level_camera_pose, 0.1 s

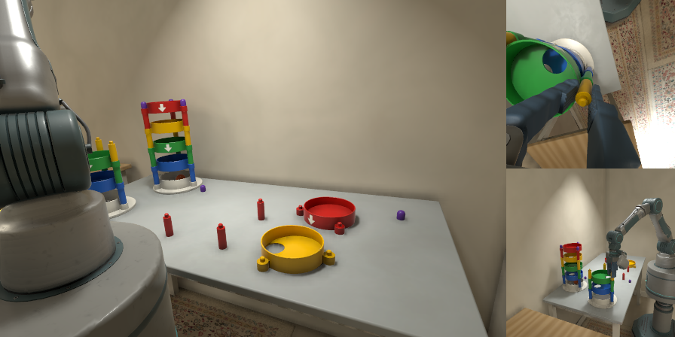R -642 169 881, 2 100 2, -88 2 -47, 20. Base. Camera 397, -2 28 96, 100 6 0
R340542470502600502412502453020 B500500500

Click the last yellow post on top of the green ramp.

R340544470502600502412502453000
